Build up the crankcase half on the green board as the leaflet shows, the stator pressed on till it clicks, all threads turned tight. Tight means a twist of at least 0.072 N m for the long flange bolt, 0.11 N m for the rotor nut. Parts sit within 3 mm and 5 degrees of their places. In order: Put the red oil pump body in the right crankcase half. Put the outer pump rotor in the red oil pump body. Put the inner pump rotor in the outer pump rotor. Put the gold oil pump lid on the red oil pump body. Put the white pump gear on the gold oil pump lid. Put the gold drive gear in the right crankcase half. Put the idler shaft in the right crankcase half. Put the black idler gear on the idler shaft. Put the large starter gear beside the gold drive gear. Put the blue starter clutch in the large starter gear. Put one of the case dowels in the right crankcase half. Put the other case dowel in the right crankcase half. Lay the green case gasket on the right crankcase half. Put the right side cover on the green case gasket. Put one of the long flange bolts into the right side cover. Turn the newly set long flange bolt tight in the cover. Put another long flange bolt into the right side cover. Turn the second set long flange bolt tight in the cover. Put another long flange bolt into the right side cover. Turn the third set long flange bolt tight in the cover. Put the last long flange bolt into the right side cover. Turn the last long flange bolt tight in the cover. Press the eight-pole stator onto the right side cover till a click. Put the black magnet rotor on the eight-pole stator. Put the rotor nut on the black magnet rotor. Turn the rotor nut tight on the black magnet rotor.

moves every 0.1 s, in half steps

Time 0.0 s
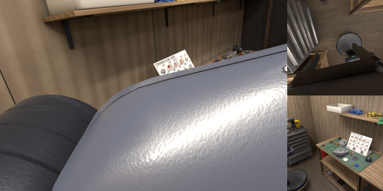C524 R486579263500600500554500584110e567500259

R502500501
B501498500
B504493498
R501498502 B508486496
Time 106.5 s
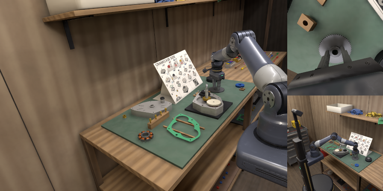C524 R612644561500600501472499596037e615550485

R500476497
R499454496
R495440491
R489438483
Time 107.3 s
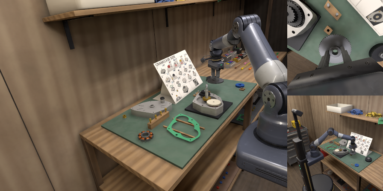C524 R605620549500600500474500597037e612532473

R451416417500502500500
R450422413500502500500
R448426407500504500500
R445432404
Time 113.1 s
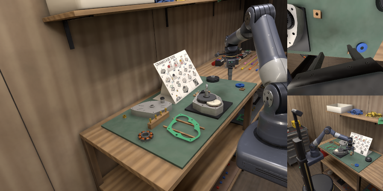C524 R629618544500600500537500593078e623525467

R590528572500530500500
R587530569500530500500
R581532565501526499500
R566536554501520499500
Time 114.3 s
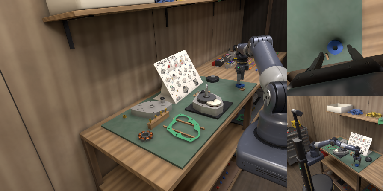C524 R656637566500600500563500577078e637559486

R499510499
R497524497
R499530496
R500528497
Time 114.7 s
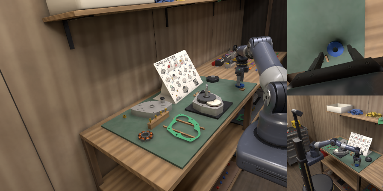C524 R656641566500600501563500577078e637561486

R500524497
R499516499
R499506499
hold
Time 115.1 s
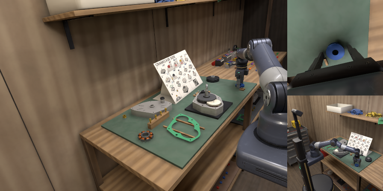C524 R656645566500600501563500577078e637563487

R500498497500500500473
hold
hold
hold
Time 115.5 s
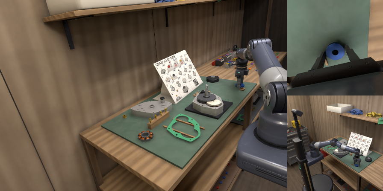C524 R656645566500600500563500577061e637563487

hold
hold
hold
R499498499500500500493
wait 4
R499478499
R496456496
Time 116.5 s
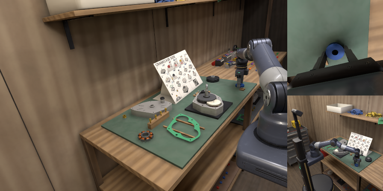C524 R656645566500600500563500577058e637562487

R491444490
R481442482
R466440472
R451440458500502500500
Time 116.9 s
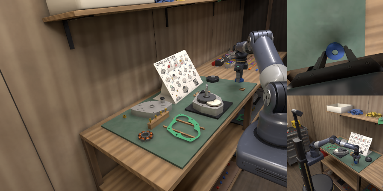C524 R651632562500600501563500577058e634550483

R433440445
R420440433500502500500
R415440428500502500500
R411440427500502500500
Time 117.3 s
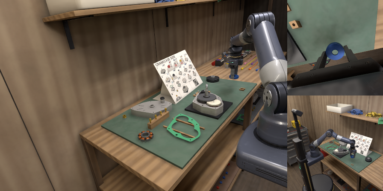C524 R635620549500600501565499576058e625529471

R410444425499504501500
R410450425
R409456424500502500500
R409462424500502500500
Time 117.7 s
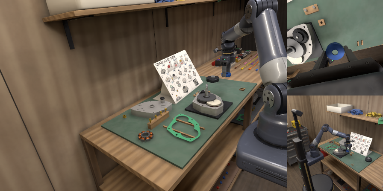C524 R618610534500600501566499575058e616515455

R404466422499504501500
R404472422
R403476421499502501500
R406482424499502501500
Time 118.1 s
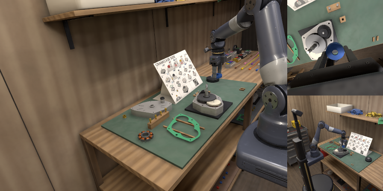C524 R594603515500600501568500573058e609507441

R411486429500504500500
R426490440
R449504460
R473516479499500501500
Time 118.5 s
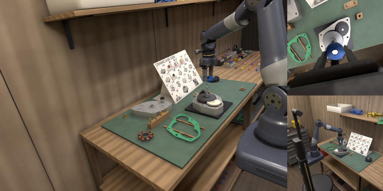C524 R578602501500600501569499572058e605504432

R489514491
hold
hold
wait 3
R501500501
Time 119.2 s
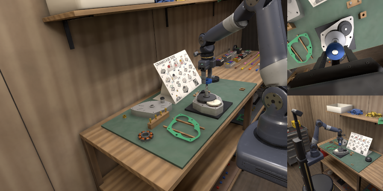C524 R577604500500600500569500572058e604504433

hold
hold
hold
R503512500
R503526500
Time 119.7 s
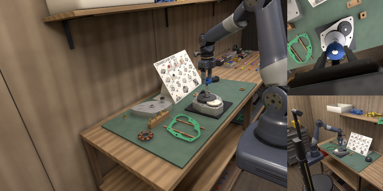C524 R577605501500600500569500572058e604504434

R501536499
R501540499
R501534499
R501522499
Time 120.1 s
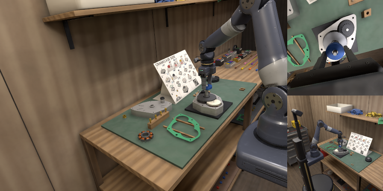C524 R577614501500600500569500572058e603506438

R500516500
R500514500
R501508499
hold
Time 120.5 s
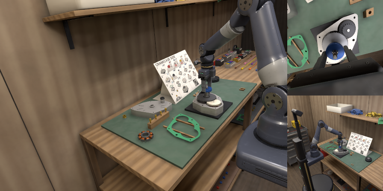C524 R577617501500600500569500572058e602507439

R501498499
hold
R500500500
R500514500
R501528499
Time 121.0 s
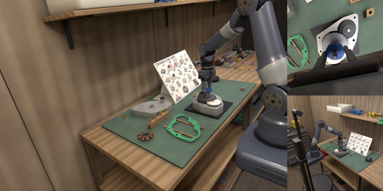C524 R577618501500600500569500572058e602507440

R501536499
R501534499
R500526500
R500516500
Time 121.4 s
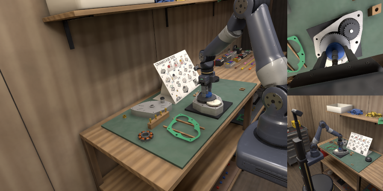C524 R577626501500600500569500572058e600510444

R501508499
hold
hold
hold
R501498499500500500510
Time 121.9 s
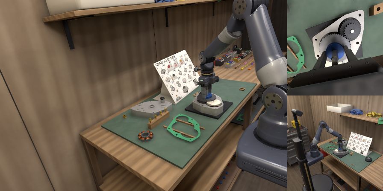C524 R577627501500600500569500572058e600510445

R501498499500500500506
hold
R500500500
R500486500
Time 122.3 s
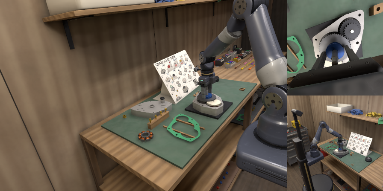C524 R577627501500600500569500572064e600510445

R501460499
R501430499
R500406500
R499410517500510500466
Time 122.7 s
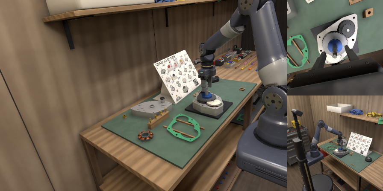C524 R577613501500600500569500572064e603506437

R495428551500526500500
R492464586500540500500
R488502611500550500500
R488534617500554500500
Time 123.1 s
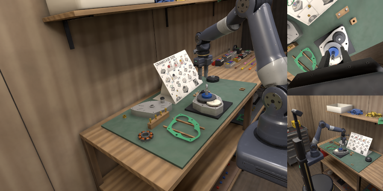C524 R575604518500600501586500550032e601511446

R489556610500552500500
R490572599500546500500
R491580585501538501500
R494578565503530500500
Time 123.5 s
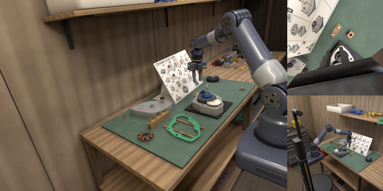C524 R573619540500600500598500518030e596527466

R497568541503520500500
R498558524501512501500
R499550511501506501500
R500536506
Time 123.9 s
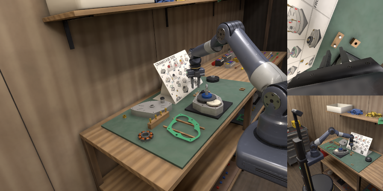C524 R572632547499600500600501507030e595537474

R500514500
hold
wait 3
R500498497
hold
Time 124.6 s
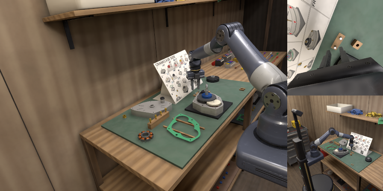C524 R572634547499600501600501507030e595538475

hold
hold
R501510499500502500500
R501524499
R500530497
